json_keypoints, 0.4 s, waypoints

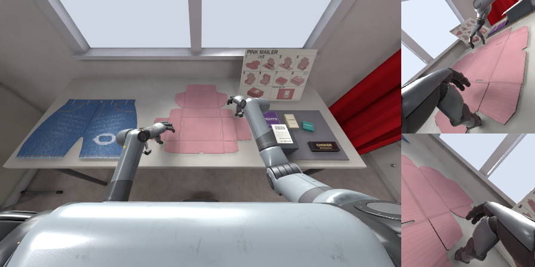R 699 -205 27, 24 10 -97, 88 40 26, 73, tips 16 2 123, 28 91 125, 6 92 125, -17 92 121. L 494 190 28, 20 -16 -97, -75 62 -26, 72, tips 16 -3 124, 28 -91 125, 6 -92 125, -17 -91 121. Base. Camera 116 1 666, 53 0 -85, 0 -100 0
{"right": {"points": [671.1, -217.5, 143.4, 658.6, -224.2, 15.5, 740.3, -186.6, 39.4], "thumb": [16.3, 2.2, 123.3], "index": [27.7, 91.5, 124.8], "middle": [5.6, 91.9, 124.6], "ring": [-16.6, 91.7, 120.9]}, "left": {"points": [470.7, 209.4, 143.6, 460.1, 218.0, 15.9, 528.6, 161.5, 39.3], "thumb": [16.3, -2.9, 123.7], "index": [27.6, -90.9, 124.7], "middle": [5.6, -91.5, 124.5], "ring": [-16.6, -91.5, 120.9]}, "base": [0.0, 0.0, 0.000]}

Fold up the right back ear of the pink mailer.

{"right": {"points": [668.6, -217.5, 139.3, 656.7, -224.4, 11.3, 738.2, -186.5, 35.6], "thumb": [16.6, 1.8, 123.4], "index": [28.0, 91.6, 124.7], "middle": [5.6, 92.5, 124.6], "ring": [-16.8, 91.8, 120.9]}, "left": {"points": [473.7, 207.5, 141.8, 461.3, 216.6, 13.9, 531.3, 158.9, 37.3], "thumb": [16.9, -1.9, 123.9], "index": [27.6, -91.2, 124.1], "middle": [5.6, -92.1, 124.5], "ring": [-16.9, -91.3, 120.9]}, "base": [0.1, 0.0, 0.001]}
